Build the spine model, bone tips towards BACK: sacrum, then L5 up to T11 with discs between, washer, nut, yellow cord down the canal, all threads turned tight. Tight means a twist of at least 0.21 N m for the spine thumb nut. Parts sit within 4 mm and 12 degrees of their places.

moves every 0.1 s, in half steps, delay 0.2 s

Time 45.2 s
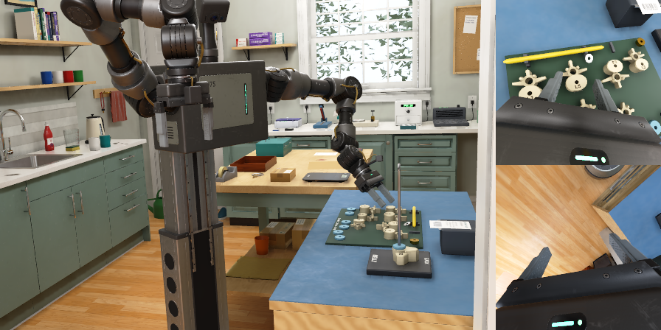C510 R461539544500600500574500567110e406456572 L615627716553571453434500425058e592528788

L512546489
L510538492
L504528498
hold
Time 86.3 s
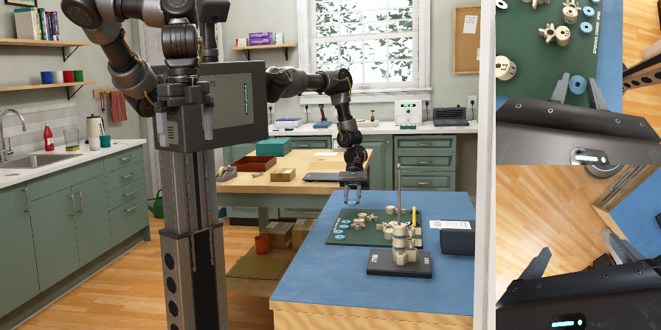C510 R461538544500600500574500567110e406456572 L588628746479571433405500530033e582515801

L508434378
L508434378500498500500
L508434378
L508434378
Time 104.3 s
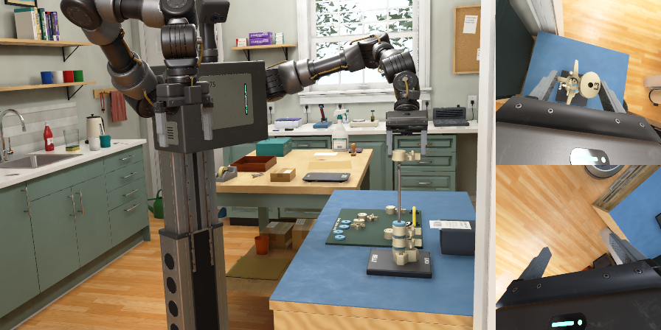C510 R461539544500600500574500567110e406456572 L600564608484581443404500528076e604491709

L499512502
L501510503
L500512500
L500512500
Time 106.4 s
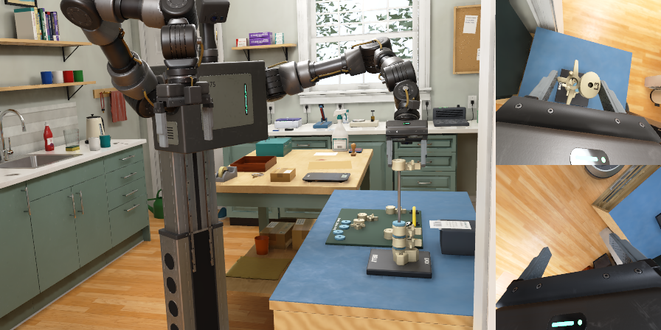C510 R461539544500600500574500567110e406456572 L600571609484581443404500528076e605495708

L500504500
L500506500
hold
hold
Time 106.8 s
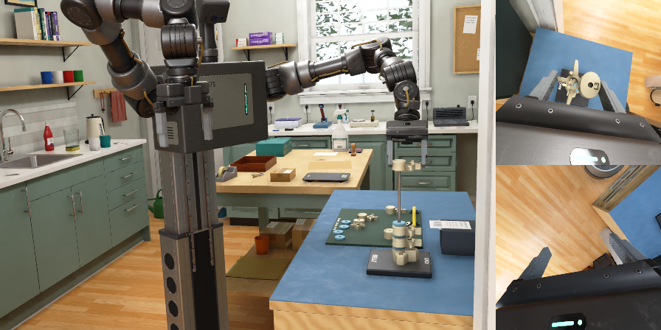C510 R461539544500600500574500567110e406456573 L600571609484581443404500528076e605495708

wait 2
L499520502
L500544500
L500574500
L500594500
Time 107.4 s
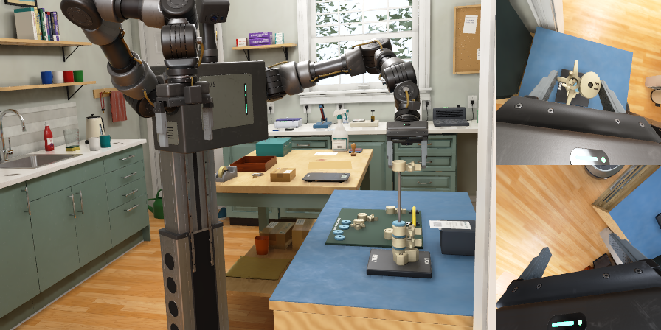C510 R461539544500600500574500567110e406456572 L600572609484581443404500528076e605496708

L500608500
L500608500e499564476
L498600499
L497586501
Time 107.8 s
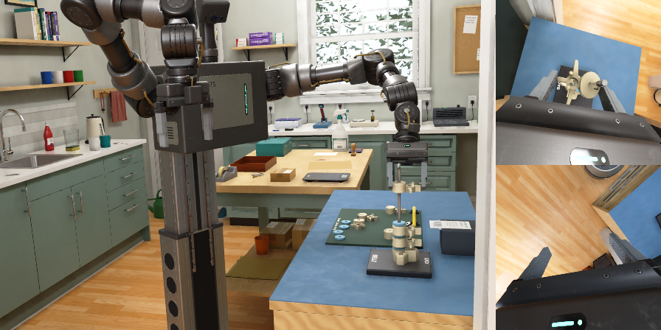C510 R461539544500600500574500567110e406456572 L600589609483581444404500528076e606506705

L497564501
L500540500500500500517
L500518500
hold
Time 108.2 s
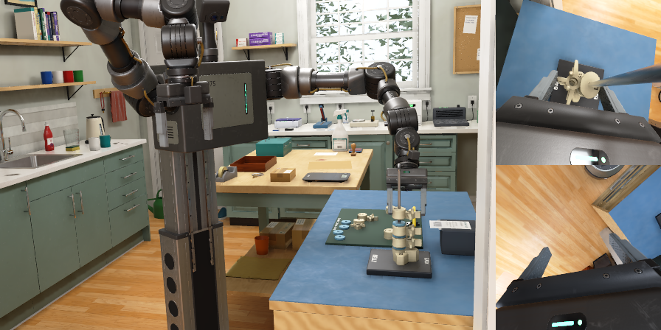C510 R461539544500600500574500567110e406456572 L600607608484581443404500528076e605518701

hold
hold
hold
hold
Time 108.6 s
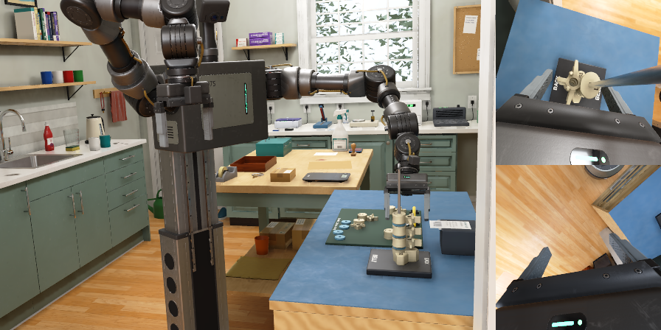C510 R460539544500600500574500567110e406456572 L600609608483581443404500528093e605518701

hold
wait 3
L503482514
L506466528
L502454550500502500500
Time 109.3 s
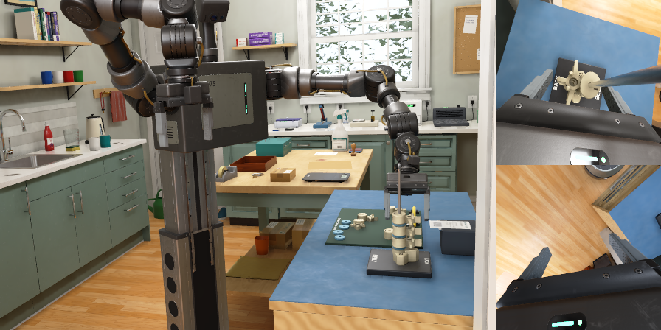C510 R461539544500600500574500567110e406456572 L600608609483581444404500528093e605518702

L489462571497504501500
L467490590494506501500
L446524598493508503500
L433548600493510503500e510544593
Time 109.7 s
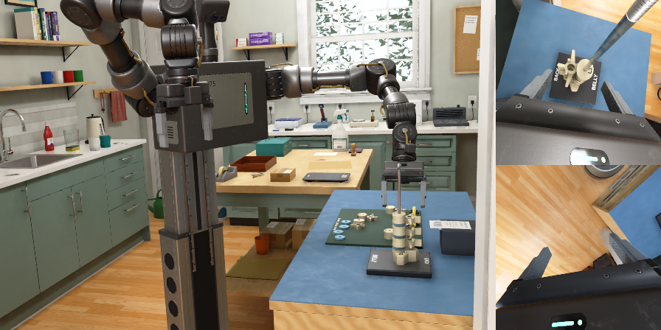C510 R461539544500600500574500567110e406456572 L599601621483580442404500530093e609513716

L429556599493512503460
L429556599493512503460
L429554599492512505460e493554595
L427556603492510505466e486562595
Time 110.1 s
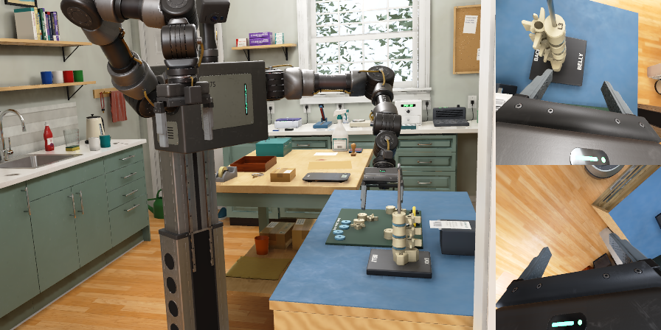C510 R461539544500600500574500567110e406456572 L586611641477577440407500536079e610521733

L429556602491510504500e482554590
L432554599491510504500e481538576
L436552592493510503500e478538569
L447542573495508504500e479536557
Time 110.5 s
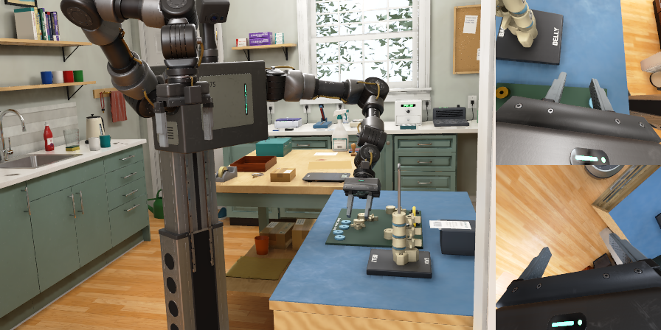C510 R461538544500600500574500567110e406456572 L572622661471573438410500543045e608531751

L464528551e483526543
L482512524
L494506510500502500500
hold
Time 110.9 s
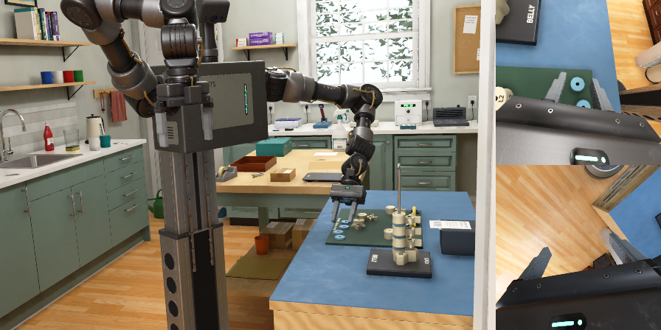C510 R461538544500600500574500567110e406456572 L564628672468571437411500546045e604536759

hold
hold
L497516493
L493532489
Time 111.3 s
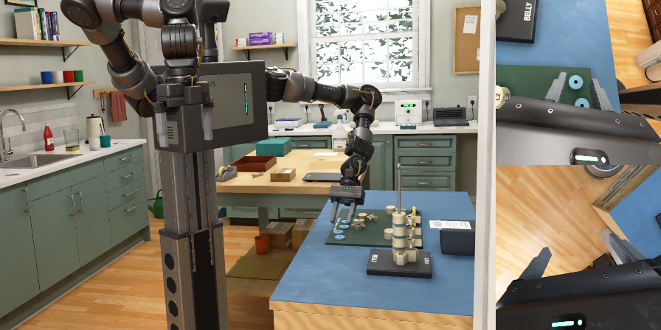C510 R461539544500600500574500567110e406456572 L564628672467571438411500547045e604536759

L492544483
L493546484
L496538488
L498528496
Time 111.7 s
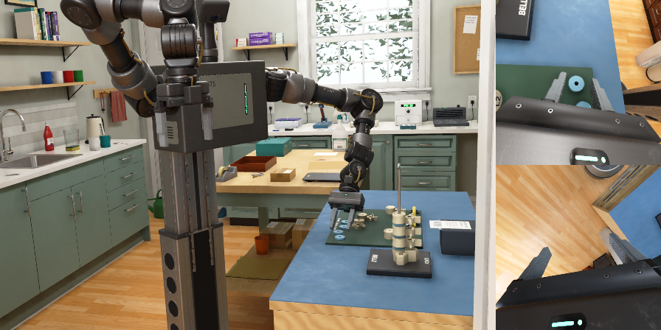C510 R461539544500600500574500567110e406456572 L563636669467571438411500547045e604542754

L500514500
hold
hold
hold
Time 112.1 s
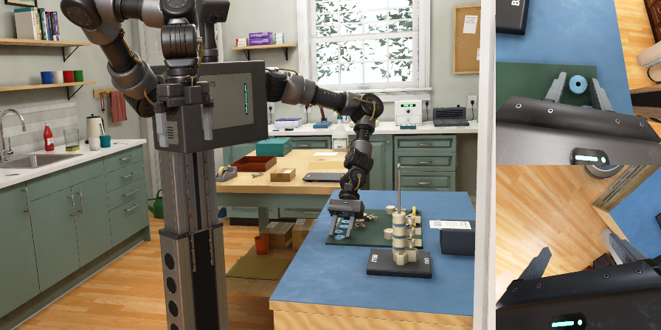C510 R461539544500600500574500567110e406456572 L563639669467571438411500547045e604544753

L500500500500500500460
L500500500500500500460
L500500500500500500460
L499500502500500500490
L499496502500500500490
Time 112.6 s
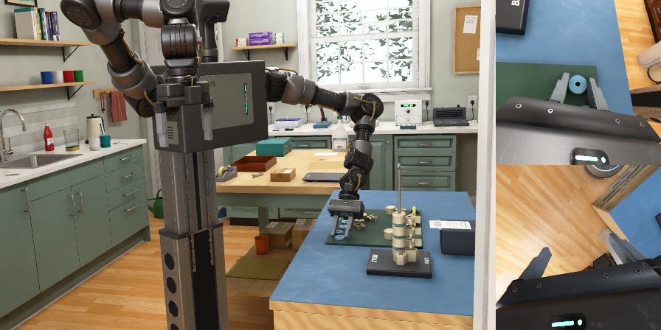C510 R461539544500600500574500567110e406456572 L563639669467571438411500547033e604544753

L500480500500500500490
L503456495
L513428480500498500500
L522408462500496500500e514446500
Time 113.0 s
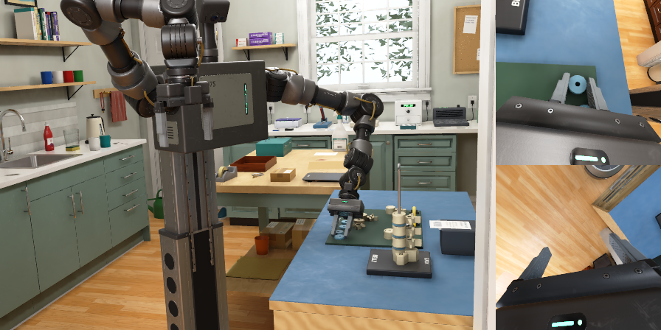C510 R461539544500600500574500567110e406456572 L563637669467571438411500546033e604542754

L532398440500494500500
L540398428500494500500
L544398421500494500500
L543400423500494500500
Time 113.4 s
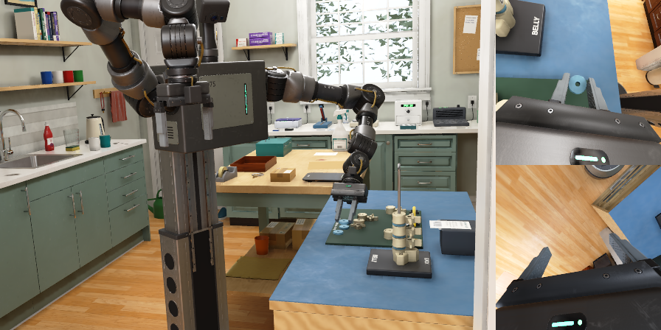C510 R461539544500600500574500567110e406456572 L567619661469571436410500544033e607532752

L543400423500492500500e514442455
L543400423500492500500
L544400421500492500500
L541402422500492500500
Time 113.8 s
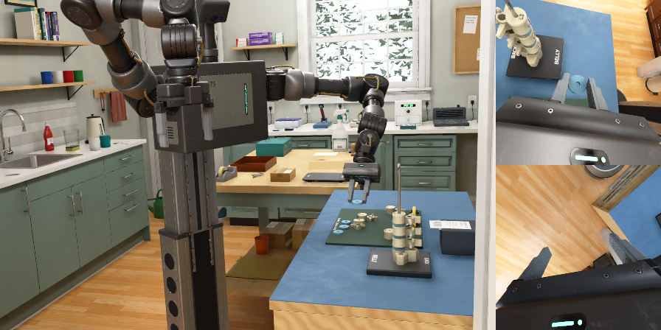C510 R461539544500600500574500567110e406456572 L575603648472571435408500540033e609524747

L544402421500492500500
L544402421500490500500
L543402423500490500500
L542406425498490499500e494442442
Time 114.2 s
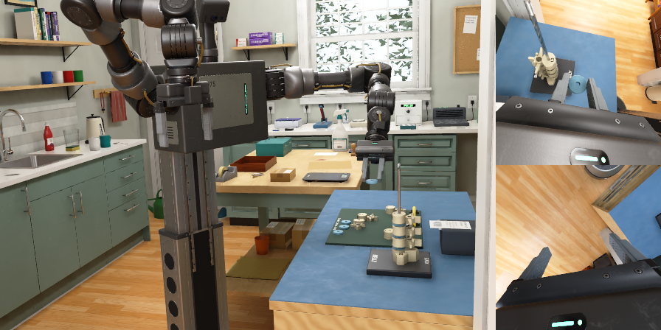C510 R461539544500600500574500567110e406456572 L584581630475571434406500535033e610511734

L540426428e492452441
L537452433500496500500
L529486450
L521508466500498500500
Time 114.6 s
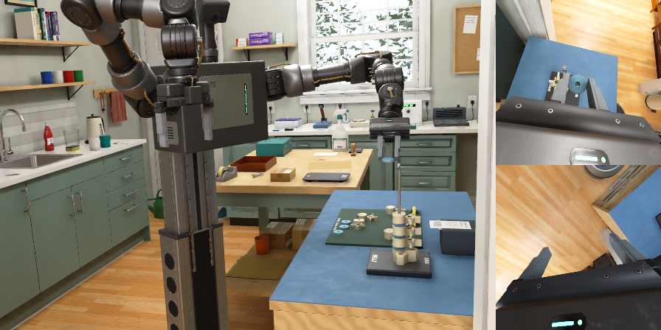C510 R461539544500600500574500567110e406456573 L592565616479571432404500530033e609502723

L511514486
hold
hold
hold
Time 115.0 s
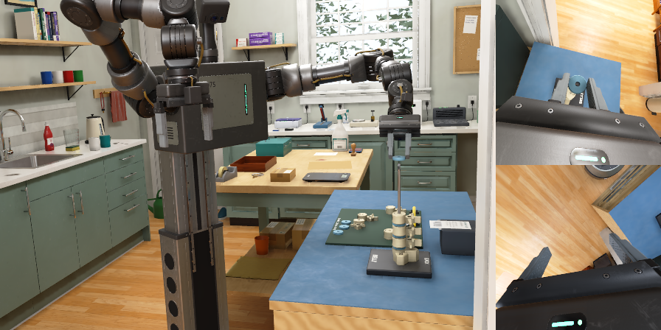C510 R461539544500600500574500567110e406456573 L596565609479571433404500529033e608503719

hold
hold
hold
L500502500
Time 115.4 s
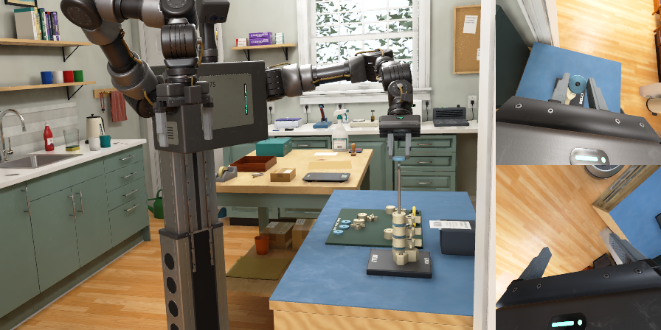C510 R460539544500600500574500567110e406456573 L595565610480571432404500529033e609503719

hold
hold
hold
hold
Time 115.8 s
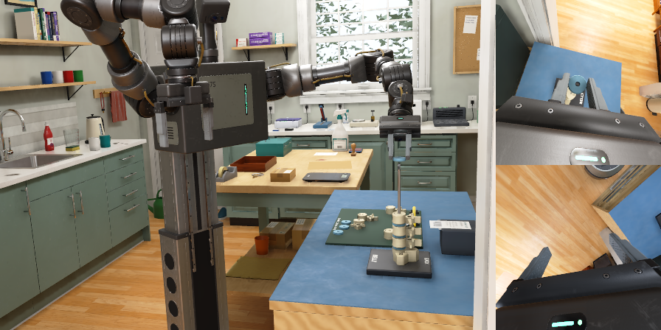C510 R461539544500600500574500567110e406456572 L595565610480571432404500529033e609503719

L500504500
L500508500
L500512500
L500512500
L500512500
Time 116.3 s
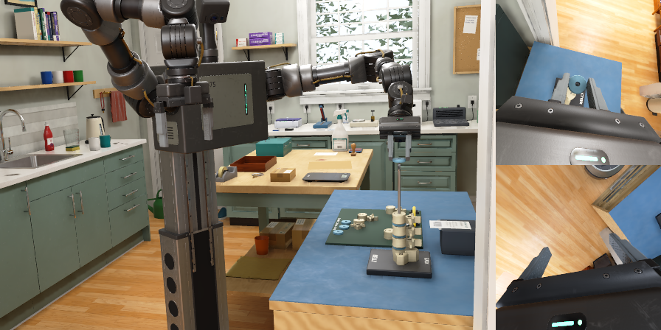C510 R461539544500600500574500567110e406456573 L595566610480571432404500529033e609504719

L500512500
L500512500
L500512500
L499512502
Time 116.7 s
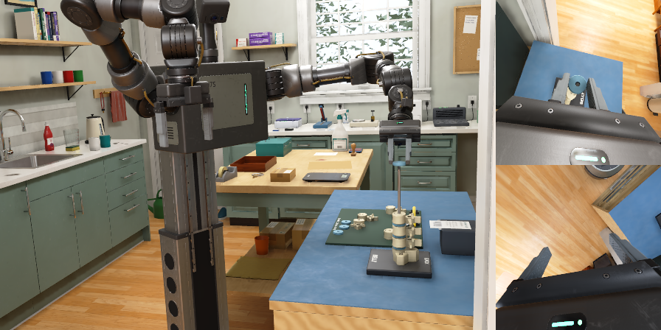C510 R461539544500600500574500567110e406456573 L595569609480571432404500529033e609506718

L499512502
L500512500
L500510500
L500506500
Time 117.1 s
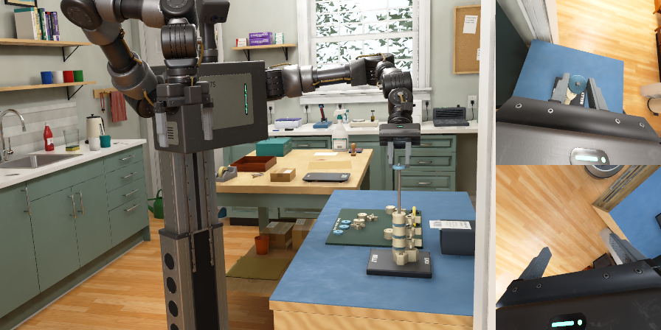C510 R461539544500600500574500567110e406456573 L595571610480571432404500529033e609507718

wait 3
L500500500
L500514500
L500536500
L500568500
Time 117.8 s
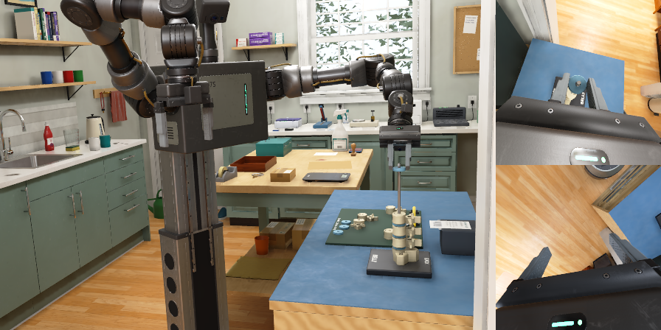C510 R461539544500600500574500567110e406456573 L595572609480571432404500529033e609508718

L500594500
L500610500
L500610500
L500590500
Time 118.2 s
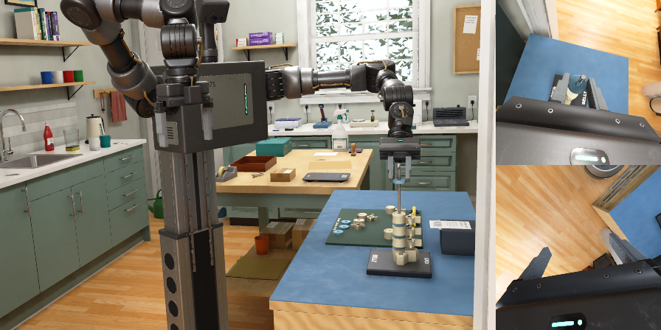C510 R460539544500600500574500567110e406456573 L595586609479571433404500529033e609518716

L500562500
L500532500498500499512e497512493
Le499502494
L500502500500500500500
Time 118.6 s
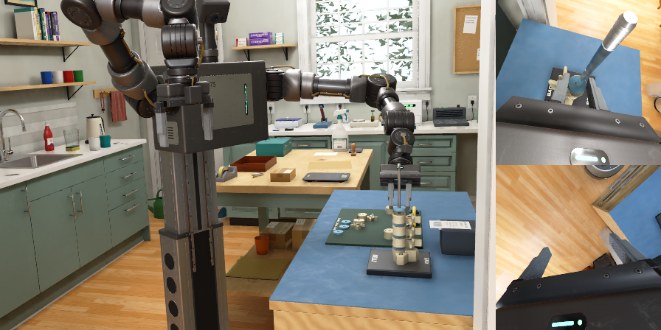C510 R461539544500600500574500567110e406456572 L595602609479571432404500529033e608526714

hold
hold
hold
hold
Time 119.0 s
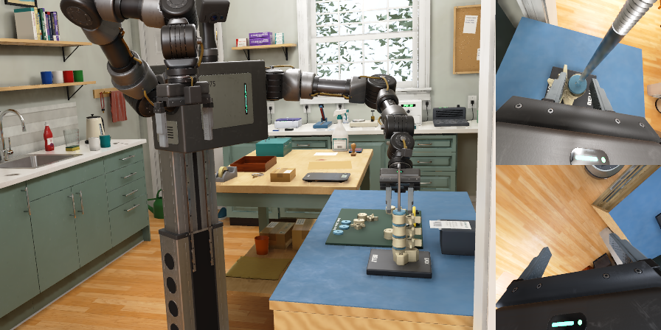C510 R461539544500600500574500567110e406456572 L595603609480571432404500529045e608526713

hold
hold
L499498502
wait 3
L503486514
L509472531
L515464559
